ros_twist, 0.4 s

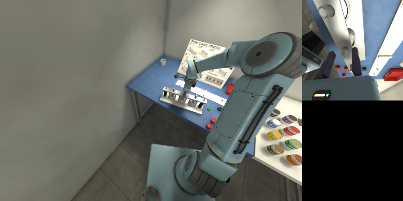R 533 17 118, 1 1 -100, 96 -28 1, 45. Camera 14 195 637, 61 8 -79, 13 -99 0

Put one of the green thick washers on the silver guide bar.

twist: {linear: {x: -0.026, y: -0.116, z: 0.147}, angular: {x: 0.04, y: -0.02, z: -0.04}}
gripper: {position: 0.035}
